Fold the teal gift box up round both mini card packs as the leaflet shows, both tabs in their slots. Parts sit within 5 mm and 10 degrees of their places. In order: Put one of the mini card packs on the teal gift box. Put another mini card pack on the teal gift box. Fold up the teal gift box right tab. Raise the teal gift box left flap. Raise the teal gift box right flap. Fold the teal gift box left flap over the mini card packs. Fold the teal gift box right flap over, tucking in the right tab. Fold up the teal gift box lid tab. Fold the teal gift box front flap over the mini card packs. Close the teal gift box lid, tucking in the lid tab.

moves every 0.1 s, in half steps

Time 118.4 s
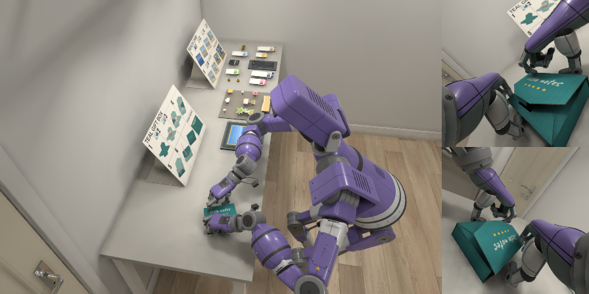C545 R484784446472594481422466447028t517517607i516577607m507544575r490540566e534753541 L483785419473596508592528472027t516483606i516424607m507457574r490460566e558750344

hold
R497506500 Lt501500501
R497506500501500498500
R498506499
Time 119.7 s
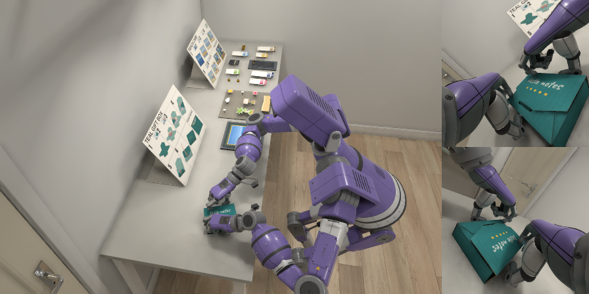C545 R484785445474595483421469448028t517517607i516577607m507544575r490540566e533753540 L483785419473596508592528472027t516483606i516423608m507457574r490460566e558750344

R500500500 L500502497
R498498499i500498501 L499500494t500499500
R498496499 L499498494
L501496496t500497500i500501500
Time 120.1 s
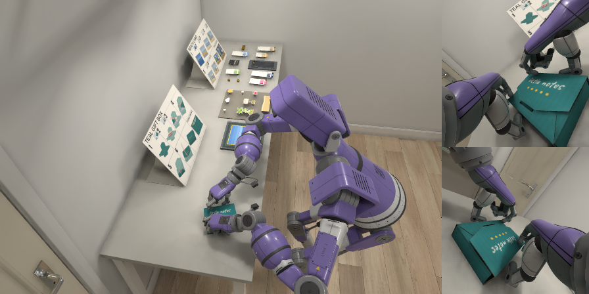C545 R484784445475595483421469447027t517517607i516575609m507544575r490540566e533753540 L483785419474596508592527472027t517482606i516423609m507457574r490460566e558750344

R500496500i500500499 Lt500494499i501505498m500500497r500500497
Ri500501499 Lt500491498i501508497
L498498499t499503500i500499499m500499501r500500501
Ri500501500 Lr500500502
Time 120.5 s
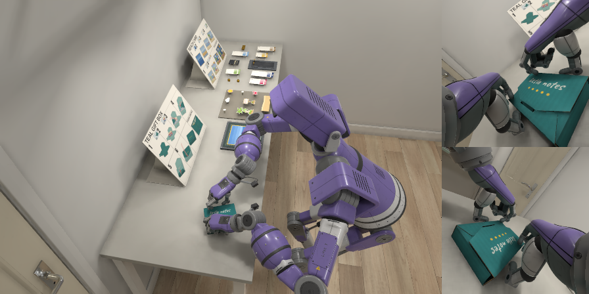C545 R484784445475595483421470447028t517517607i516576608m507544575r490540566e533752540 L483784419474596508592527472018t516476605i517429607m507457572r490460564e558749343

hold
hold
R499488502 L501490498
R499478504 L501478496
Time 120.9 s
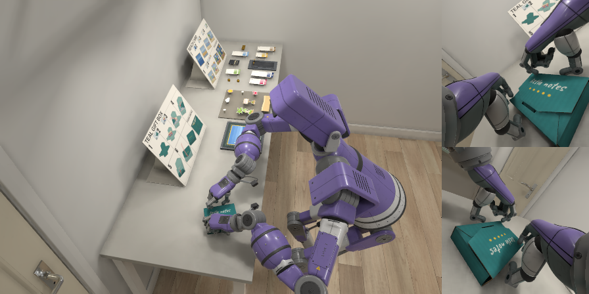C545 R484782446475595483421469447028t517517607i516576608m507544575r490540566e532752540 L483783418474596508592527472027t516483606i516424608m507456574r490460566e558749343

R499470509e494476508 L502470494
R499468512 L502470490
R501468516 L503470485
R505466521 L503468482
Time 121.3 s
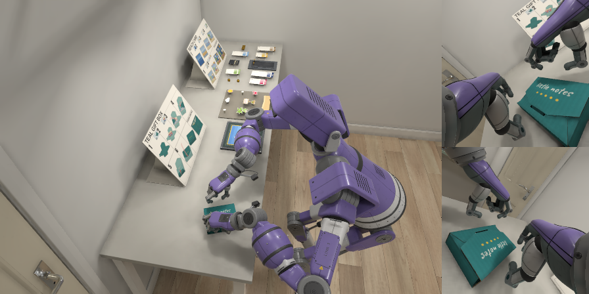C545 R484775448474595483421469447028t517517607i516576608m507544575r490540566e532747543 L483776416474596508592527472027t516483606i516424608m507456574r490460566e558745341

R510464527 L502464480
R513462534 L503464475
R517460539 L506464470
R520458545 L507462466
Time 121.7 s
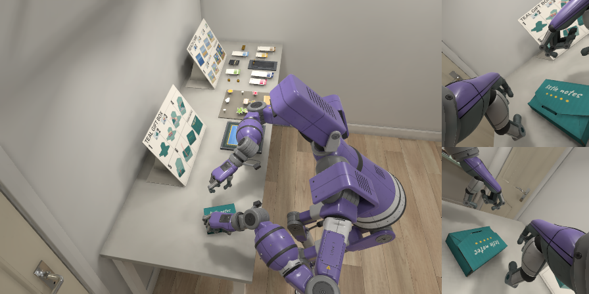C545 R487767456474595483421469447028t517517607i516576608m507544575r490540566e534743549 L484768410474596508592527472027t516483606i516424608m507456574r490460566e562738338

R520460545e522466542 L506464467
R519466543 L505466469
R514474532 L503476475
R507486517 L502488487
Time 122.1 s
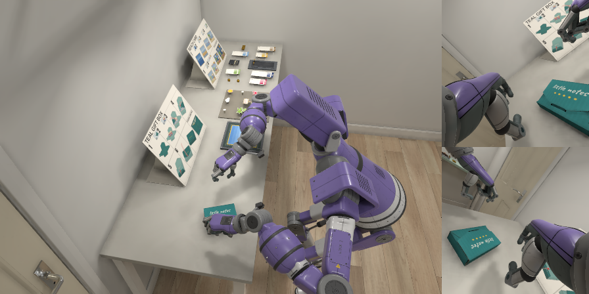C545 R490760464474595483421469447028t517517607i516576608m507544575r490540566e539737557 L485762404474596508592527472027t516483606i516424608m507456574r490460566e567730335

R503496507 L501496496
hold
R500500500
L500500500
Rt499498501i499503501 Lt500503501i500497501
Rt499492509i499509509 Lt499508509i499492509
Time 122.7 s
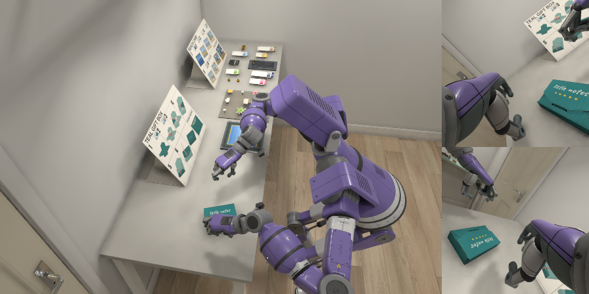C545 R491760464475595483421469447030t516516607i516578609m507544575r490540566e539736558 L485762404474596508592527472030t516484607i516422608m507456574r490460566e567730334

Rt499489514i499513517 Lt499511514i499487517
Rt497484515i500516515 Lt496515515i499484515
Rt500483509i500514507 Lt501517510i500485508
Rt503483503i501511501 Lt503517503i500486500
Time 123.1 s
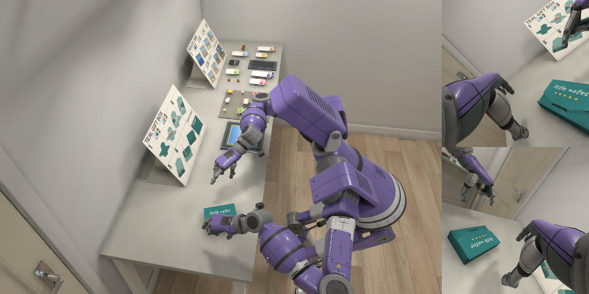C545 R491760464475595483421469447056t514499624i515596625m507544575r490540566e539736558 L485762404474596508592527472056t513501624i515403625m507456574r490460566e567730334

Rt502490500i500509499 Lt502510499
Rt499494499i500506499 Lt500506498
Rt498498499
hold
